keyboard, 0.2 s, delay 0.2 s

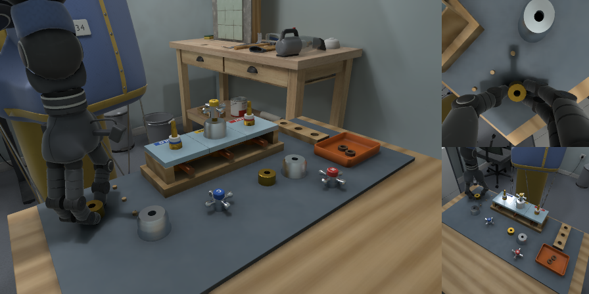R -240 314 437, -1 100 0, -16 0 -99, 24, tips 0 -23 175, 15 24 178, -15 23 177. Camera 1165, -1 43 90, 100 3 0

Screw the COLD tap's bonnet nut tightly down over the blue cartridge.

> d10 r34 w9 x15
